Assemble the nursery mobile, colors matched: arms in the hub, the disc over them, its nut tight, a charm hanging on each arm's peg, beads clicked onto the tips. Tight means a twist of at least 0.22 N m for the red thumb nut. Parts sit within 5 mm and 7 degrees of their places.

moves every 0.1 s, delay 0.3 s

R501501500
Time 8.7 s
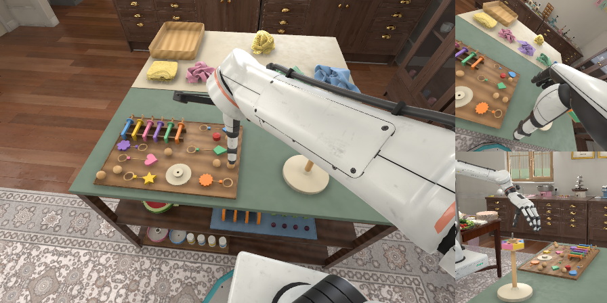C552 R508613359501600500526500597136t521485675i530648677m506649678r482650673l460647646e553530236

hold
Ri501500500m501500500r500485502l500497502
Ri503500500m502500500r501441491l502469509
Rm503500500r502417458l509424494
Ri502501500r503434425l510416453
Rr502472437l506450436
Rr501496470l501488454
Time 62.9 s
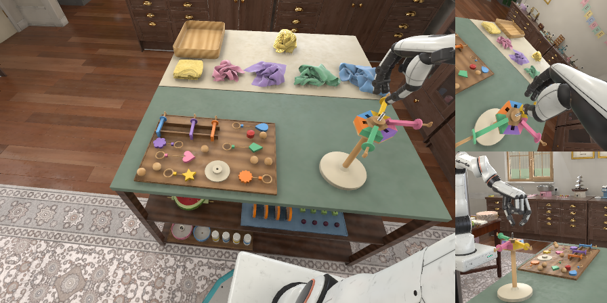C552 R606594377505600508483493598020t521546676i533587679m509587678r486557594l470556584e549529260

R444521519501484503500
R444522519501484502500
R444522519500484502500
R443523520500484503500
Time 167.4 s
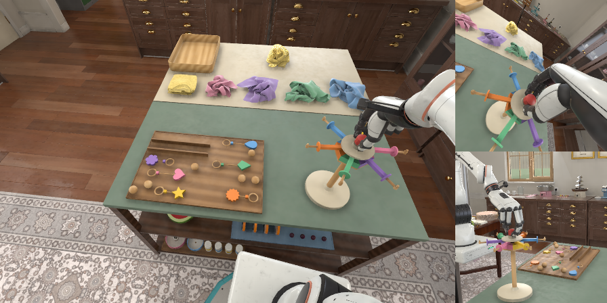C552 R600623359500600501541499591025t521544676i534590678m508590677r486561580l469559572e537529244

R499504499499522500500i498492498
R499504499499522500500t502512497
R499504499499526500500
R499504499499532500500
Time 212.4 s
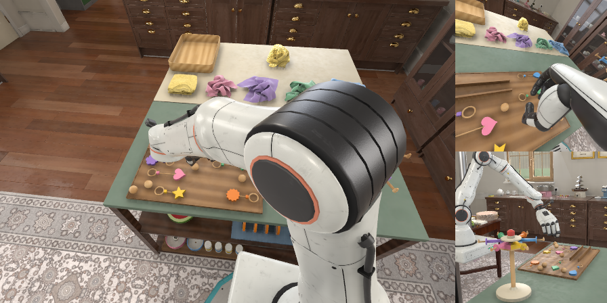C552 R475664378488598514570498572009t524544654i525587656m509562603r486557592l470555583e518537281

R461533512502484504500
R470528511501489503500
R480521510501494502500
R488514508501497502500
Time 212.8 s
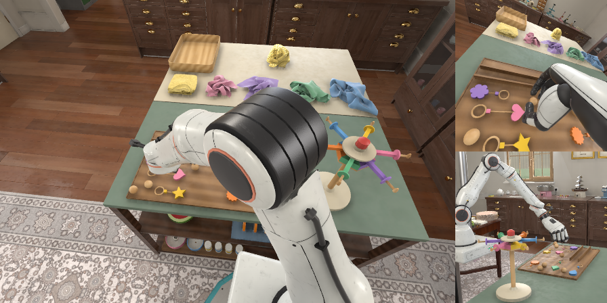C552 R454679382481598510542500591010t524544655i525589657m509561606r486557594l470555585e509544289

R495507505
R500502502501500501500
hold
hold
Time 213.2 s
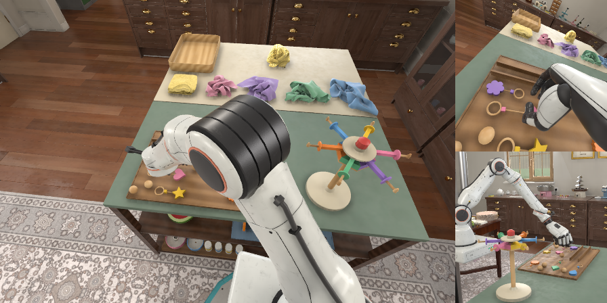C552 R445688385478597508534500594010t524544655i525589657m509561606r486557594l470555585e502551296

R501501500
hold
hold
R501500500
hold
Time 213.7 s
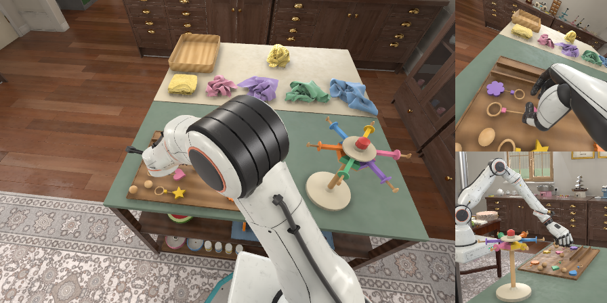C552 R445688386478597508534500594010t524544655i525589657m509561606r486557594l470555585e502552296

R501501500
hold
hold
R501500499
hold
hold
hold
hold
hold
R501500499
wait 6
R492504506
R482508513
R478512517
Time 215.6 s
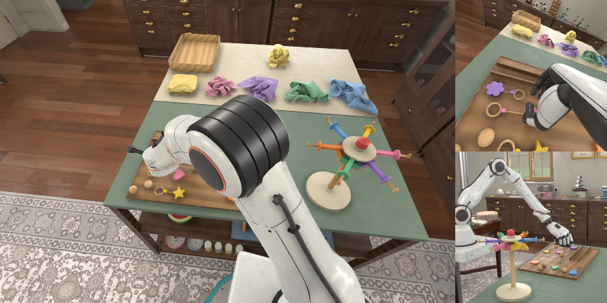C552 R445688386478597508535500594010t524544655i525589657m509561606r486557594l470555585e502552296

R479512517
R484515513501499501500
R488517508
R494516504
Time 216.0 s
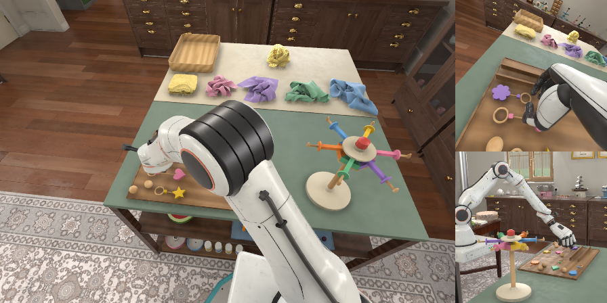C552 R439691391478597508534500594010t524544655i525589657m509561606r486557594l470555585e498557300

R497514501
R499512501
Ri499505502
Ri499506502
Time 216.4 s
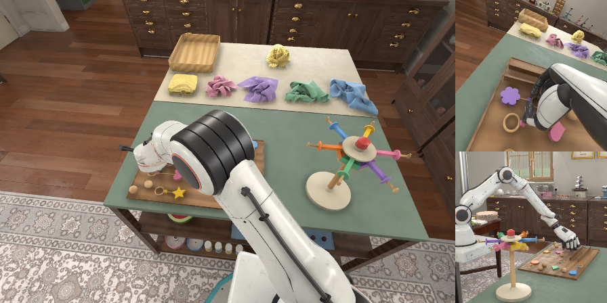C552 R433697395477597509534499594008t524544655i525586656m509561606r486557594l470555585e493564304

Ri499507502
Rt500504500i499501502
Rt500506500i500498502
Ri500497502
Rt500506500i500496501
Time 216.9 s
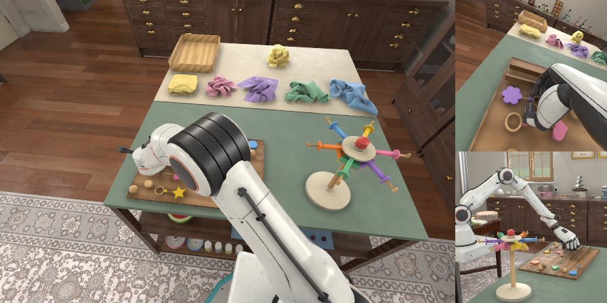C552 R432698396477597510534498594008t524544655i525585655m509561606r486557594l470555585e492565304

Ri501495500
Rt499504500i501495500
Rt501502498i501499499m499501499
R502505500499500500500t501508496i501494496m500500496r500500496l501501497
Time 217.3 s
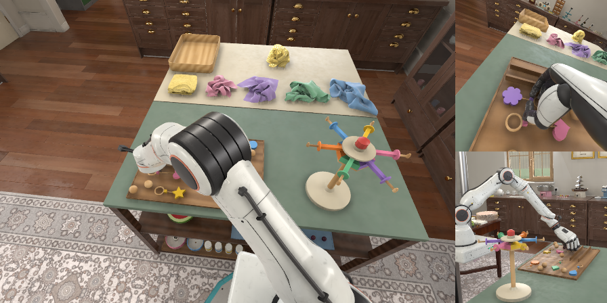C552 R432698396477597509534500594000t525550655i526580657m509561605r486557594l470555585e493565304

Rt502513493i502489493m500500495l501501496
R502504500t502515493i502488493m501500495r500500496
Rt502515493i502487493m500500495r500500496l501501496
Rm500500496r500500496
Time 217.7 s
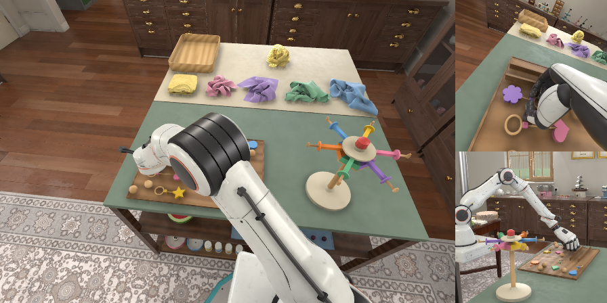C552 R432699396477597510534499594000t525550654i527578656m509562603r486557591l470556583e492566304

Rm500500496r500501496l500501497
Rm500500496r500501496l500500497
Rm500500496r499501496l500501497
R503502499m500500496r499501496l500501497
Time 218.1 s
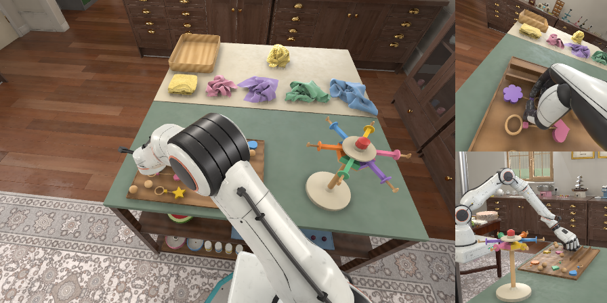C552 R432699396477597510534498594000t525550654i526578656m509562597r486557586l470557578e492566304

R503495499
R503485499m500501497r500502498l500501498
R504471498499501500500
R509463495499503499500
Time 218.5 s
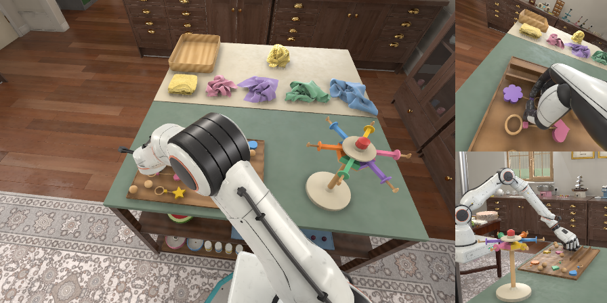C552 R433699395477597509534499594000t525551654i526578656m509562591r486559581l469559574e492566304

R522463489498509496500m500501500r499502499
R535470482496515493500
R542477477494518493500
R545482475492521493500
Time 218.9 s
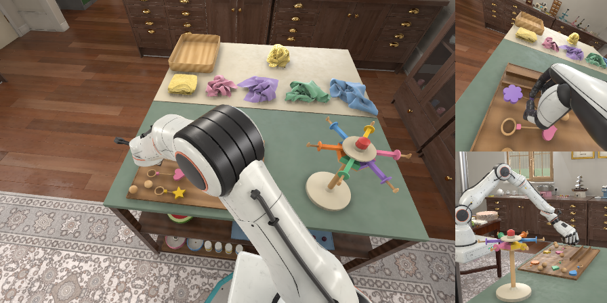C552 R434688395478597509536499593000t525551654i526578656m509563589r486560580l469559573e496559300

R547485474491522492500
R547487474490523492500
R547487474489524494500
R547487473488525495500
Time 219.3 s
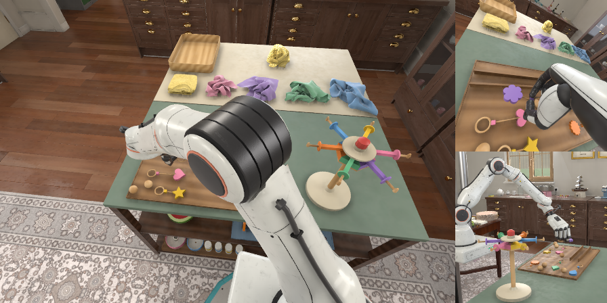C552 R454676385490599506562502578000t525551654i526578656m509564589r485561580l469560573e502550294

R546486473488525496500
R547486472487526497500
R547486471486527499500
R547485471486528500500
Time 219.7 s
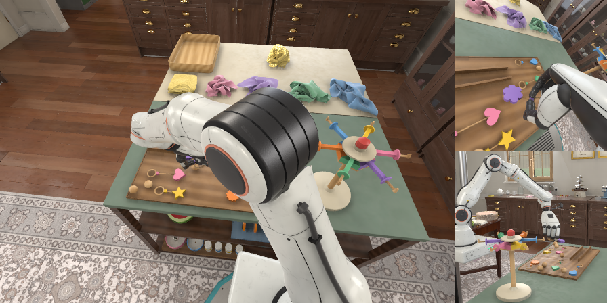C552 R474669373496600493586507550000t525551654i526578656m509564589r485561580l469560573e508546292

R546484471486528502500
R546484470486529504500
R547483469487530505500
R547482468488531506500
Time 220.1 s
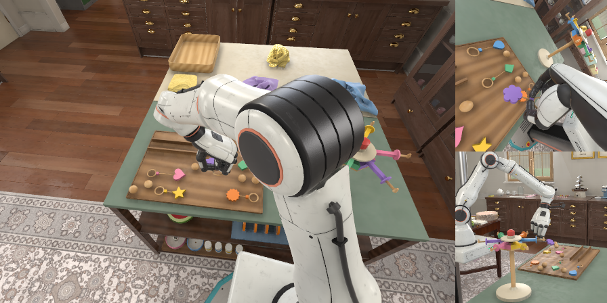C552 R494662359489597478599513510000t524551654i526579656m509564589r485561580l469560573e516542291

R547481467488532508500
R547481467489533509500
R546481468490533510500
R545481468491533511500
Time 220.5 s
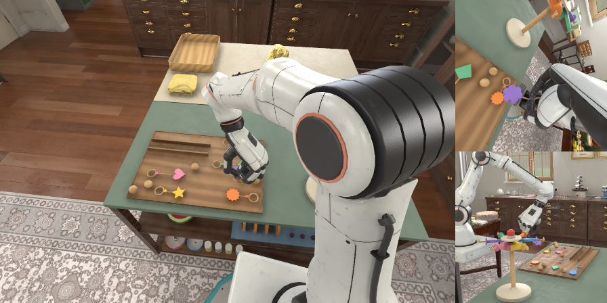C552 R512654346467590473590522462000t524551654i526579656m509564589r485561580l469560573e530536287

R543482470493531510500
R541483472494529510500
R538484475495528510500
R538486477495527509500
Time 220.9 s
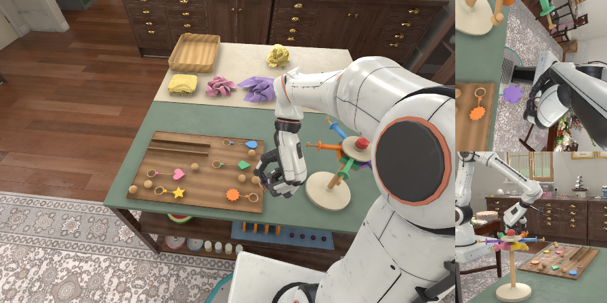C552 R527646334444581483561527426000t524551654i526579656m509564589r485561580l469560573e543531276

R538487478496525509500
R538488480496525510500
R539489480497525510500
R540491483498525510500
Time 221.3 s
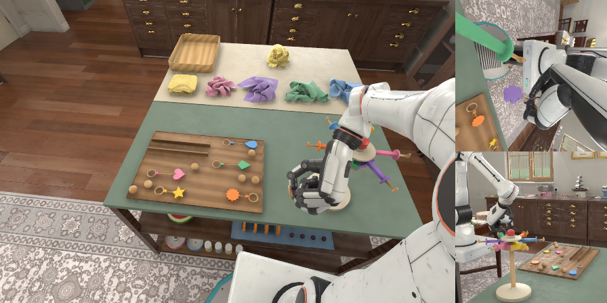C552 R545637323428569511513529405000t524551654i526579656m509564589r485561580l469560573e548529264

R541492484498524511500
R543493486498524511500
R546494488499525512500
R549495489500525513500
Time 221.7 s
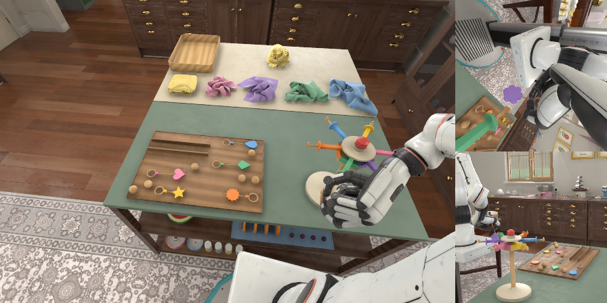C552 R562631317428558538472526408000t524551654i526579656m509564589r485561580l469560573e550529261

R553498491501525513500
R553501494503525513500
R553504498504524513500
R552506502505522513500
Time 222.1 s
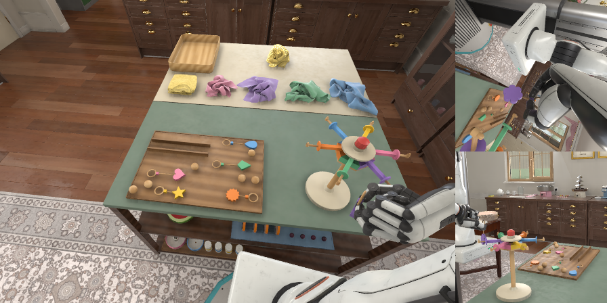C552 R582627313437544564436517425000t524551654i526579656m509564589r485561580l469560573e561531262

R545510507505519511500
R537513512505516509500
R522512513503511506500
R510510512502507503500
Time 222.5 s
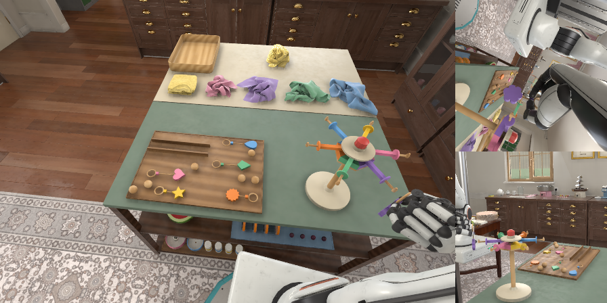C552 R603627313453531583415507449000t524551654i526579656m509564589r485561580l469560573e581537262

R503506507
R500503502
R499501500
hold
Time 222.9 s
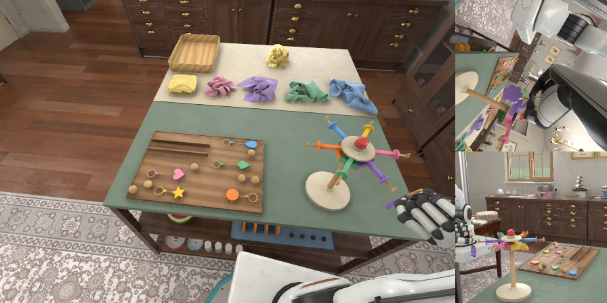C552 R615632319464521591407500464000t524551654i526579656m509564589r485561580l469560573e592544262

hold
hold
R498501500
R497501500
Rt503515494
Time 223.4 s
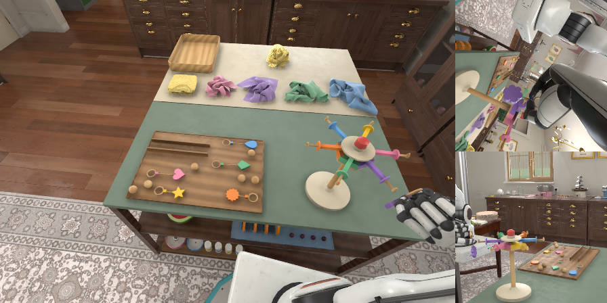C552 R615632319465521591407500465000t524551654i526579656m509564589r485561580l469560573e592544262

hold
hold
hold
hold
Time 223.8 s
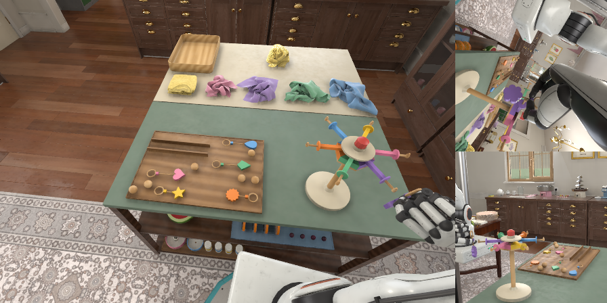C552 R614632319465521591406500465000t525551654i526579656m509564589r485561580l469560573e592543262

hold
R496509502494499498500
R494517504489498495500
R492517510490498495500
R491513514493499496500
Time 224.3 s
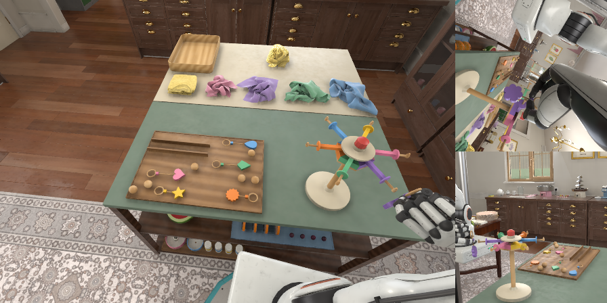C552 R614632319465523591407500464000t525551655i526579656m509564589r485561580l469560573e592543262

R491509516496500498500
R492507515
R494506513
R495507511
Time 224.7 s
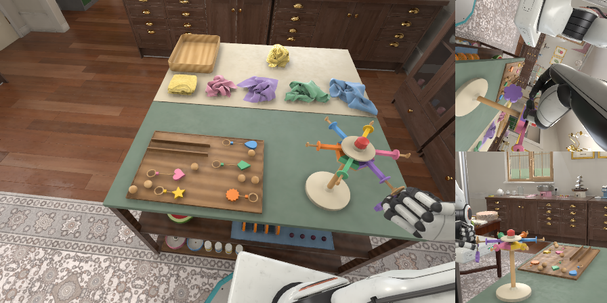C552 R611640324465536586408501462000t525551655i526579656m509564589r485561580l469560573e590542265

R496508508
R497508505
R498505502
hold
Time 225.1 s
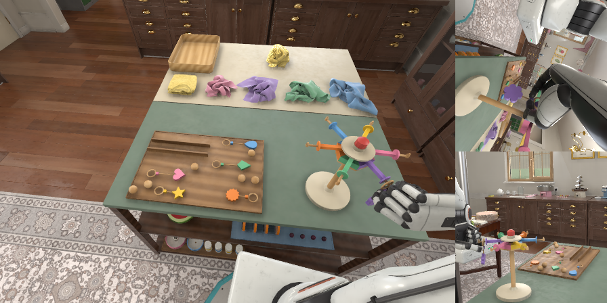C552 R609643330465537586408500462000t525551655i526579656m509564589r485561580l469560573e590543267

R499503502
hold
Rt502511495i502490495
Rt501504498i501496498
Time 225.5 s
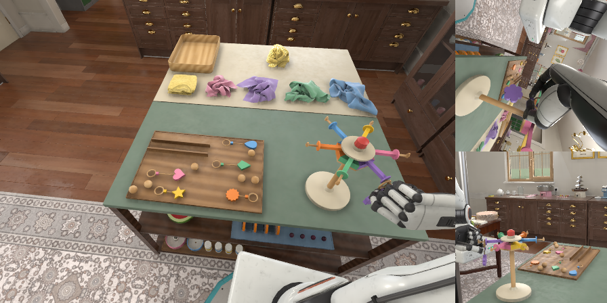C552 R609644331465537586407501462000t525551655i526579656m509564588r485561580l469560573e590543268

Rt500499500i500501500
Rt500499500
Rt501498500i500502500
Rt501498500i500502500
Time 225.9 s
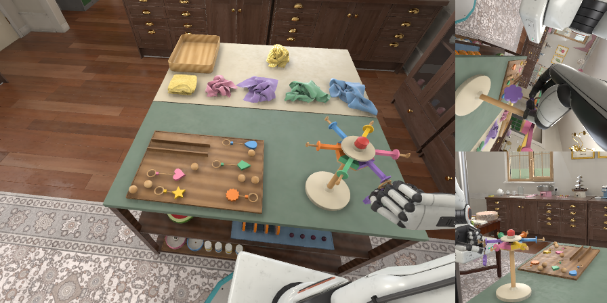C552 R609644331465537586407501463000t525551655i526579657m509564588r485561580l469560573e590543268

Rt500494500i499507499m500499503r500499502l500499502
Ri499508500m500499504r500500505l500500504
Rm500498513r500497508l500499505
Rt500499500m500499511r500498505l502497508
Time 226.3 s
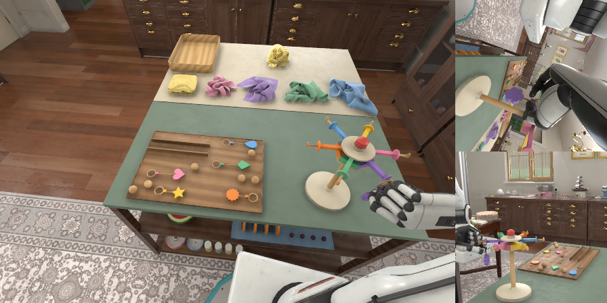C552 R608644331465537586407501462004t525548655i526582657m509564589r485561580l469559573e591544268

R498501501m499497513r501496508l502497505
Rm499501507r501497509l501498504
R499501500m500501503r500497509l500500503
R503497492m500502499r500500509
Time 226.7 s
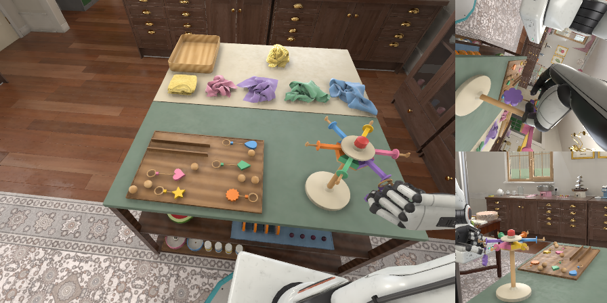C552 R609644331465536586407501462011t525543655i525589657m509562600r485559585l469557579e591544268

R508491483500500500500r499501508l501500502
R513481476504501502500r500502504
R515476473508501504500r500500499
R515477476509501505500r500500497
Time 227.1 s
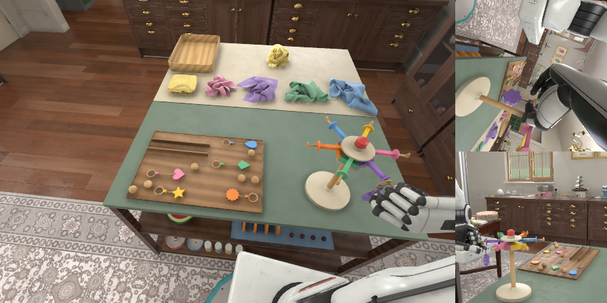C552 R610643327465536586407501462011t525543655i525590657m509562606r486556596l469556584e591543267

R511483483508501504500r500500497
R506491491
Rr500501498
hold
